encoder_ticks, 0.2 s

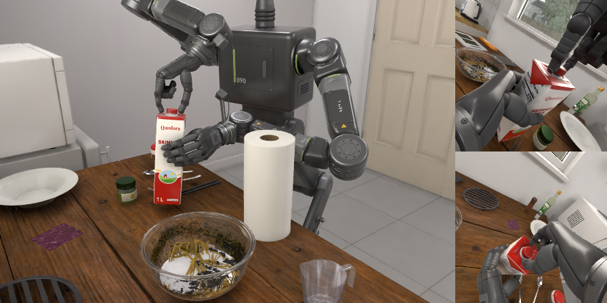R joints 125 6 -105 103 -101 96 -52, 461 11 269, 18 0 -98, 82 -56 15, 20, tips 15 22 124, 15 72 126, 7 44 74, -10 40 64, -22 39 59. L joints 45 33 -75 125 -32 -74 149, 480 12 170, 66 -70 -25, -75 -63 -21, 61, tips 16 -7 124, 21 -84 126, 4 -83 125, -13 -82 122, -28 -81 109. Torso joints 285. Camera 1149 698 527, -75 -56 -36, -60 80 -1
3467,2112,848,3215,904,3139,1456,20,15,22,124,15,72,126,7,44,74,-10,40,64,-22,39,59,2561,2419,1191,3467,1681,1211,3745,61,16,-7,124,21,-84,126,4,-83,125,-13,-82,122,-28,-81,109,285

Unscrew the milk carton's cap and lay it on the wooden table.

3441,2025,849,3049,1041,3274,1683,20,15,22,124,15,72,126,7,44,74,-10,40,66,-22,39,59,2561,2419,1191,3468,1681,1212,3744,47,17,-44,117,21,-65,124,5,-74,123,-13,-78,121,-28,-79,109,286
